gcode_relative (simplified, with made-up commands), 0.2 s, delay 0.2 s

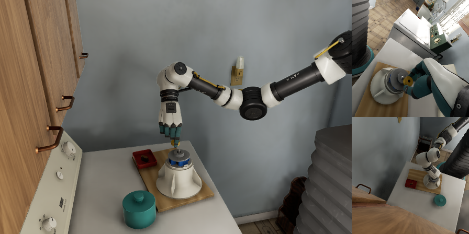R 489 -355 184, 0 -1 -100, 17 98 -1, 13, tips 15 27 124, 15 66 125, 6 45 63, -10 42 56, -22 42 51. Base. Camera 693 428 634, -23 -88 -40, -97 26 0

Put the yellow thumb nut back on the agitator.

G91 G1 X-0.4 Y1.2 Z-0.6 A0.0 B0.0 C0.0 S0.0
